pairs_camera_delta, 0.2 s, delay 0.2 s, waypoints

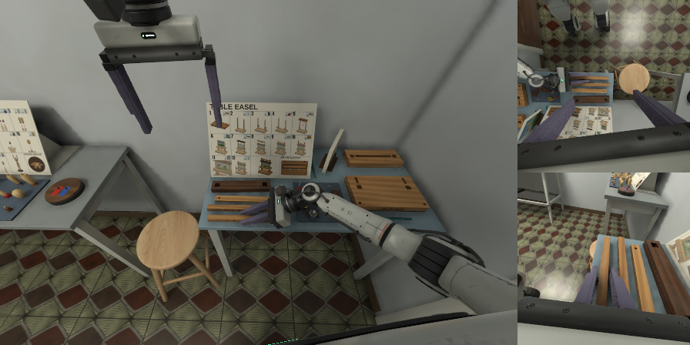R -49 159 692, -82 37 44, 2 -75 67, 27. L -151 -99 390, 0 67 74, -99 11 -10, 128. Base. Head -8 48. Camera 1359, 0 -67 -74

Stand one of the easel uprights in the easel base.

R: position x=+0 y=-1 z=+0 rotation rx=+0.1 ry=+0.0 rz=+0.0 grip=-27 | L: position x=+0 y=+0 z=+0 | base forward=-1 left=+0 turn_left=+0.0 | head pan=+0.1 tilt=-0.2
